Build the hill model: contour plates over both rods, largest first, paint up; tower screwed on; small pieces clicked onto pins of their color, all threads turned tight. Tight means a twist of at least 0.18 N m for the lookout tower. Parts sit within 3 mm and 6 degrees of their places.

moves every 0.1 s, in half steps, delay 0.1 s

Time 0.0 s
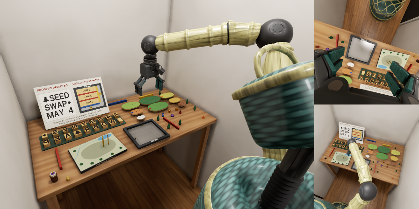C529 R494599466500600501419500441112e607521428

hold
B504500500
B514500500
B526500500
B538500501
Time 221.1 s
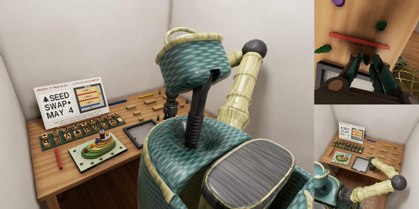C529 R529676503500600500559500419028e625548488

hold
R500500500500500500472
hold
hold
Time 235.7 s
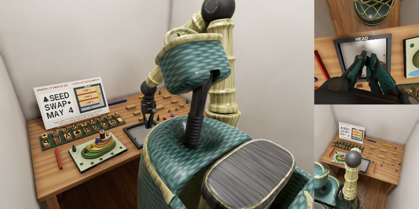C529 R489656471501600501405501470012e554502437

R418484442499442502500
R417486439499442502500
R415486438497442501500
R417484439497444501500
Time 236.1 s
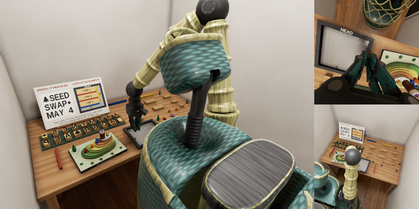C529 R471653458501600501426501432012e548504440

R416484441496444502500e471518532
R415486438498442503500e466522536
R412488436499442502500e457524531
R410492435499442502500
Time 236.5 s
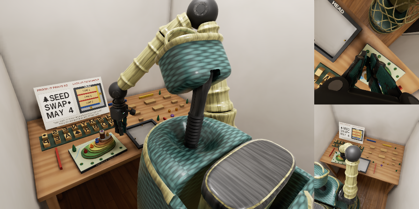C529 R453649444501600500461501408012e540508445

R407502433499442502500
R405514433499442502500
R403530432499444502500
R403544432499446502500e401556517
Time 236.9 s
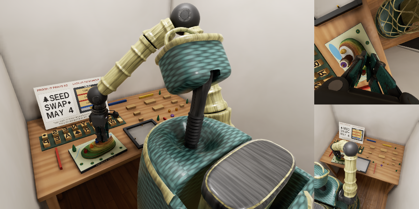C529 R433652429501600501504501400012e522516448

R409550433499450502500e400560515
R419552440499456502500e408556503
R439548454498472503500e427544495
R459542470499486502500e448532491
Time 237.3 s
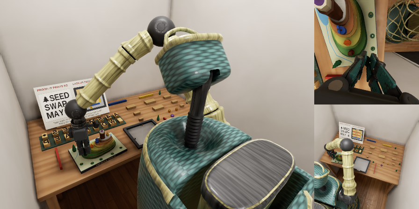C529 R416663416501600500534500406012e502528448

R482528487
R495518497499500502500
R499508502
R501504503
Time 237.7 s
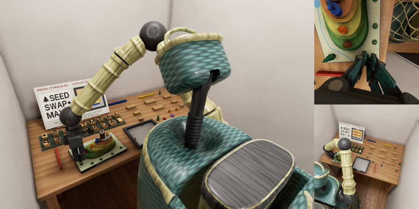C529 R413668414500600500536500407012e498530448

R500502500
hold
R500500500
hold
hold
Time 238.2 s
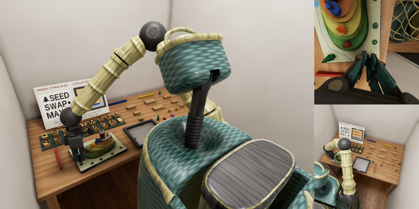C529 R413668415500600500536500407012e498530448

hold
R500506500
R500510500
R500510500
R501508498
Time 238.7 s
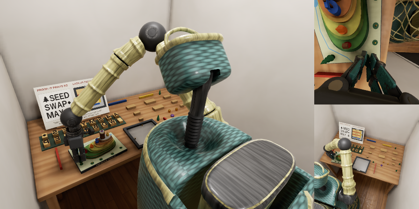C529 R413669415500600500536500407012e497531447

R501508498
R500508500
R500506500
hold
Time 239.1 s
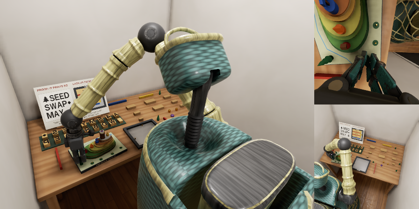C529 R413671415500600500536500407012e496532447

hold
hold
R500506500
R498512499
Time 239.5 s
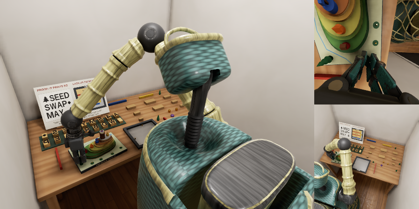C529 R413672415500600500536500407012e496532447

R498512499
R500512500
hold
hold
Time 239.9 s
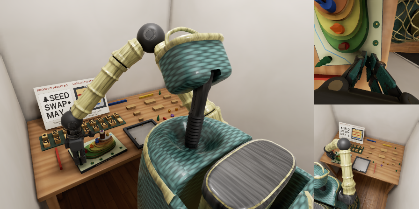C529 R413672414500600500536500407012e495532447

hold
R500504500
R500498500
R500496500
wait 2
R500498500500500500513
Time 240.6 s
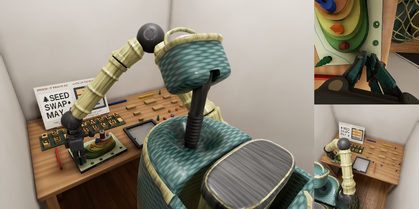C529 R413672414500600500536500407012e495532447

R500494500
R499466502
R502436504500500500523
R513408514
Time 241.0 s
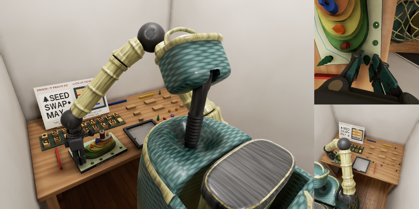C529 R413667415500600500536500407028e500529447

R524396527e578462528
R539400545e590466539
R554412563e597468543
R564426573e602474546
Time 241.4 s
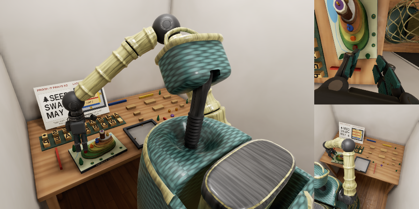C529 R420646422499600500536500407048e519521454

R569440578
R575468586
R580492591
R583510593e587508554
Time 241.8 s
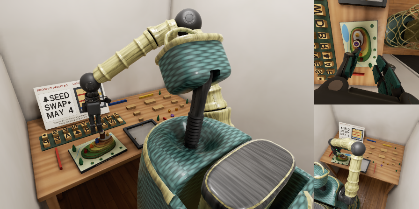C529 R433636437499600500536500407048e535518461

R583518593e584514554
R582524595e583518549
R580526591e578520544
R580528591
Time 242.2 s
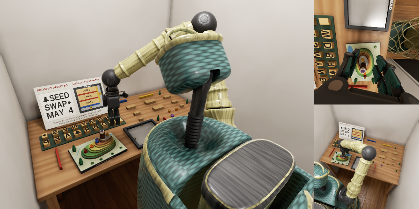C529 R453639460499600499536500407048e559522475

R580530591
R581532592
R581530592e581532536
R580530591e582536535
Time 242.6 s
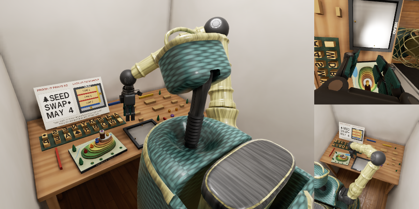C529 R468645478499600499536500407048e572526481

R580530591e577536530
R580530591e576536524
R580530591e575538522
R580532591e574540519
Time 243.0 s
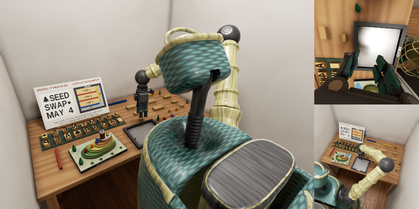C529 R487652500500600499536500407048e594536490

R578532590e571540517
R575530586e563540515
R570530579
R552534559
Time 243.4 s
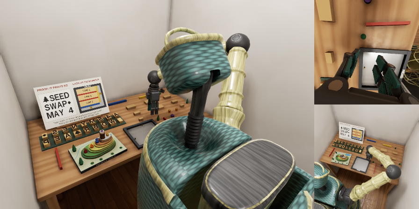C529 R504658519500600499536499407048e609545493

R532534537
R513526517
R504516505
R500508500
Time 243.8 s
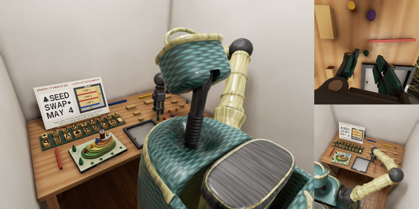C529 R510664526500600500536500407048e611548495

R500504500
R500502500
hold
hold
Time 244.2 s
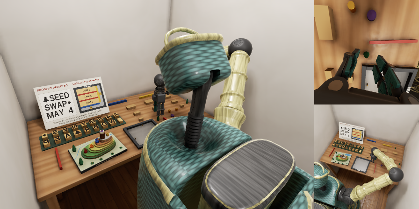C529 R510665526500600500536500407048e610548495

hold
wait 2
R500526500500500500480e495514513
R500552500
R499554502
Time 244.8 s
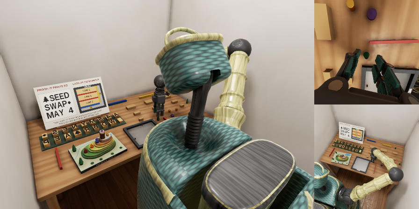C529 R510671526500600500536500407028e609551497

R498538499
R499518497
hold
hold
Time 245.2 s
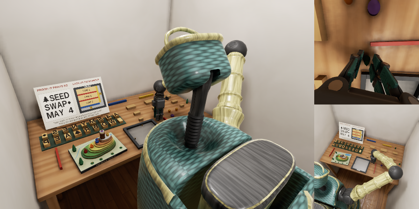C529 R510676526500600500536500407028e606552499

R501500498500500500472
hold
hold
hold
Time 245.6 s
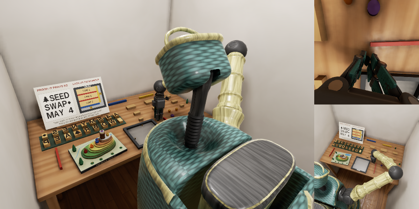C529 R510676526500600500536500407012e607552499

R500496500
R500480500
R498464499
R498454499e520492486
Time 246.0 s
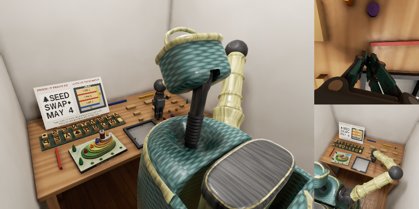C529 R510674526500600500536500407012e607551498

R498456499
R500472500
R500490500
hold
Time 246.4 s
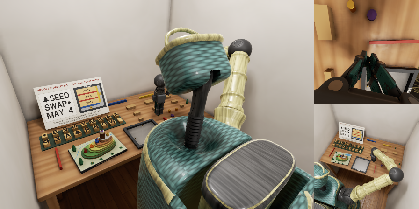C529 R511666526500600500536500407012e611549495

hold
R480494475500498500500
R459488447
R440482423500498500500e451468493
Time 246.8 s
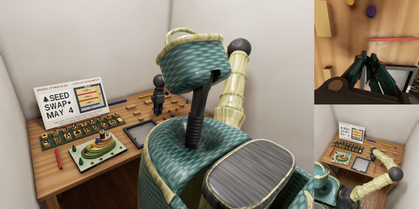C529 R506665521500600500537500407012e606546495

R431478411e443466491
R430478405500496500500e433462488
R428478404e430464486
R426478403497496501500
